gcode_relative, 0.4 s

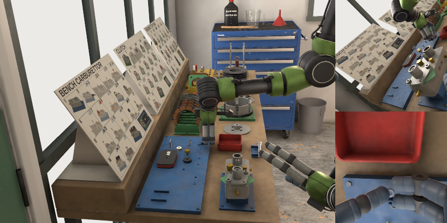R 498 -307 13, 0 -6 -100, 8 100 -6, 2, tips 0 -10 129, 12 8 130, -12 9 131. L 380 136 163, 56 -83 6, -51 -40 -76, 126, tips 0 75 145, 12 -74 147, -12 -74 147. Base. Camera 622 869 608, 1 -93 -37, -100 1 -6

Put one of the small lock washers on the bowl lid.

T1 G91 G1 X-8.9 Y47.8 Z29.2 A0.0 B0.1 C6.2 S0.0
